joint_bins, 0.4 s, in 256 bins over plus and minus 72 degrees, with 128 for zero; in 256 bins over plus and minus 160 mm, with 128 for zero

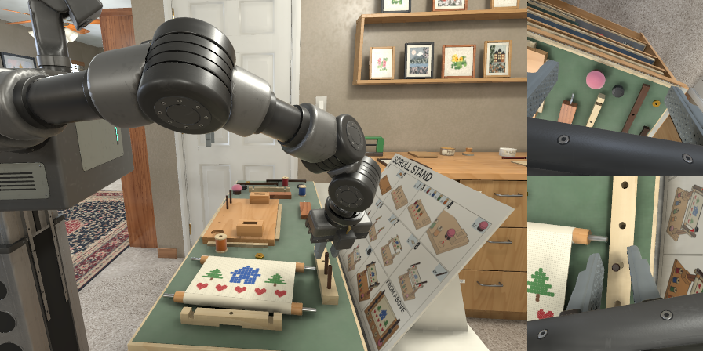R joints 101 23 -130 65 -35 45 -127, 654 -188 89, -6 49 -87, 99 12 0, 26. L joints -4 125 3 129 -65 26 136, 336 488 243, 0 0 -100, 0 100 0, 110. Torso joints 713. Base. Camera 490 -741 399, 5 97 -24, 100 -6 -1

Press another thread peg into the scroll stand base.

125 127 128 126 130 127 127 60 128 128 128 128 128 128 128 255 128 128 128 128
